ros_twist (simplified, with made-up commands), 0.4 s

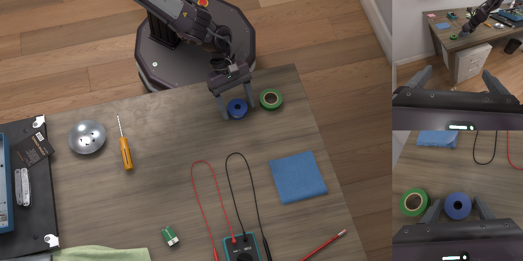R 445 -445 780, 53 -32 -78, -51 -86 0, 71. L 345 65 958, 24 -85 -47, -97 -26 -3, 110. Camera 731 -1031 1969, -26 36 -90, 84 54 -4

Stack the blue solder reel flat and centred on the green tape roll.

right_twist: {linear: {x: 0.002, y: -0.001, z: 0.000}, angular: {x: -0.01, y: -0.02, z: 0.00}}
right_gripper: {position: 0.043}
left_twist: {linear: {x: 0.000, y: 0.000, z: 0.000}, angular: {x: 0.00, y: 0.00, z: 0.00}}
left_gripper: {position: 0.110}
